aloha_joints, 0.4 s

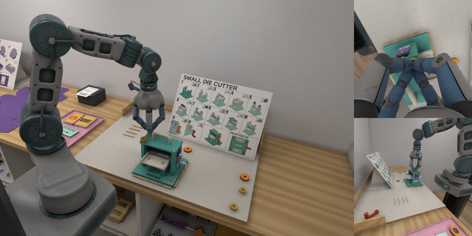R joints -62 100 9 107 0 63 23, 412 -70 187, 0 0 -100, 48 -88 0, 5, tips 0 -12 156, 12 0 155, 0 12 156, -11 0 156. Torso joints 579. Base. Camera -269 -471 711, 78 33 -52, 42 -91 5
[-1.085, 1.753, 0.160, 1.871, -0.001, 1.108, 0.401, 0.03, 0.000, -0.012, 0.156, 0.012, 0.000, 0.155, 0.000, 0.012, 0.156, -0.011, 0.000, 0.156, 0.579, 0.000, 0.000, 0.000]

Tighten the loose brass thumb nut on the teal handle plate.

[-1.082, 1.745, 0.157, 1.877, 0.009, 1.101, -0.575, 0.03, 0.000, -0.012, 0.156, 0.011, 0.000, 0.156, 0.000, 0.009, 0.155, -0.009, 0.000, 0.155, 0.579, 0.000, 0.000, 0.000]
